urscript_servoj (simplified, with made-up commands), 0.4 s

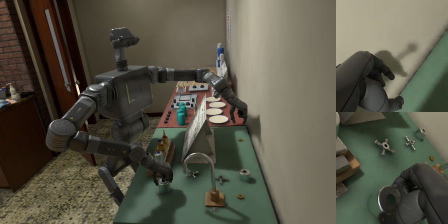R joints 72 67 -107 115 58 -27 14, 381 -229 46, 0 0 -100, 69 73 0, 32, tips 15 14 124, 14 77 125, 6 43 70, -10 40 62, -21 39 56. L joints 79 43 -80 92 -128 69 -125, 585 211 203, 0 0 -100, -100 -4 0, 21, tips 15 -22 124, 15 -72 125, 6 -43 75, -10 -40 66, -21 -39 60. Torso joints 373. Base. Camera 978 -911 747, -57 74 -36, 81 57 -11
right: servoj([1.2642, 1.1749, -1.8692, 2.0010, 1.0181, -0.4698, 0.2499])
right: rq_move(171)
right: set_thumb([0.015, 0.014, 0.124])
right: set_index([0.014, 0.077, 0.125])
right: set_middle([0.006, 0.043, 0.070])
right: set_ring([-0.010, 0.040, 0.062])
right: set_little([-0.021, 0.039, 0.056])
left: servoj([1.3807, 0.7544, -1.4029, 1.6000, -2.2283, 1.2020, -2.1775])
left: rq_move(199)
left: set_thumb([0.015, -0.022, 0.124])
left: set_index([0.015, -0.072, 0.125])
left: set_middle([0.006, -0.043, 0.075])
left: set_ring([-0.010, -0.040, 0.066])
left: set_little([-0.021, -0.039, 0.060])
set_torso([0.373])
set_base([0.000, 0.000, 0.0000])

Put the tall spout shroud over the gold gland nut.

right: servoj([1.3217, 1.1897, -1.8633, 2.0378, 1.1031, -0.5154, 0.1900])
right: rq_move(211)
right: set_thumb([0.016, 0.035, 0.121])
right: set_index([0.017, 0.055, 0.120])
right: set_middle([0.006, 0.043, 0.065])
right: set_ring([-0.010, 0.040, 0.059])
right: set_little([-0.021, 0.040, 0.053])
left: set_middle([0.006, -0.044, 0.075])
set_base([0.000, 0.000, -0.0001])
